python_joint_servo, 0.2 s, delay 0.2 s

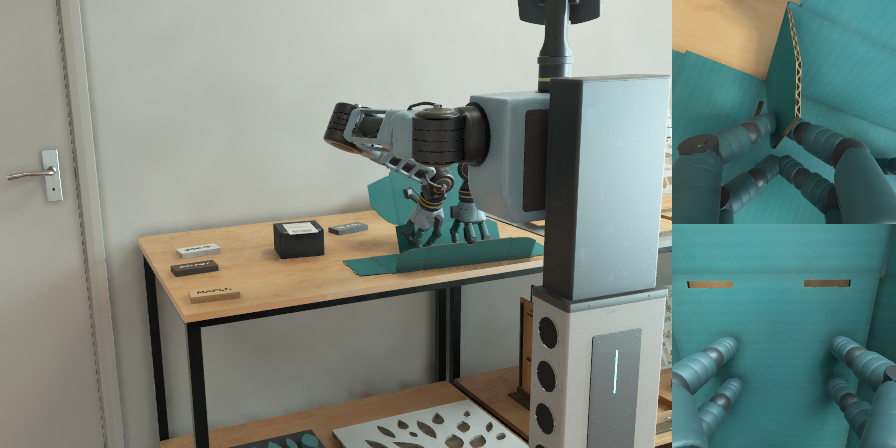R joints 75 23 -95 81 78 -77 -117, 495 -76 17, 0 0 -100, -100 5 0, 68, tips 19 -42 131, 19 42 131, -19 43 131, -19 -42 131. L joints 92 21 -118 97 -125 59 21, 533 50 41, 49 -2 -87, 26 -95 17, 0, tips 19 1 129, 19 -12 130, -19 -9 129, -19 1 128. Torso joints 688. Base. Camera -1174 869 545, 92 -32 -23, -33 -94 -3
right.servo_j([1.317, 0.404, -1.660, 1.418, 1.362, -1.351, -2.042])
right.gripper.move(0.068)
right.move_thumb(0.019, -0.042, 0.131)
right.move_index(0.019, 0.042, 0.131)
right.move_middle(-0.019, 0.043, 0.131)
right.move_ring(-0.019, -0.042, 0.131)
left.servo_j([1.608, 0.362, -2.060, 1.701, -2.185, 1.027, 0.370])
left.gripper.move(0.000)
left.move_thumb(0.019, 0.001, 0.129)
left.move_index(0.019, -0.012, 0.130)
left.move_middle(-0.019, -0.009, 0.129)
left.move_ring(-0.019, 0.001, 0.128)
torso.move(0.688)
base.move(0.000, 0.000, 0.000)

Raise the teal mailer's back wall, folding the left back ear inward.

right.servo_j([1.294, 0.388, -1.669, 1.376, 1.357, -1.327, -2.055])
right.move_thumb(0.019, -0.046, 0.131)
right.move_index(0.019, 0.039, 0.131)
right.move_middle(-0.019, 0.045, 0.131)
right.move_ring(-0.019, -0.046, 0.131)
left.servo_j([1.520, 0.265, -2.063, 1.611, -2.241, 1.081, 0.521])
left.move_thumb(0.019, -0.017, 0.118)
left.move_index(0.019, 0.017, 0.112)
left.move_middle(-0.019, 0.018, 0.112)
left.move_ring(-0.019, -0.024, 0.110)
torso.move(0.687)
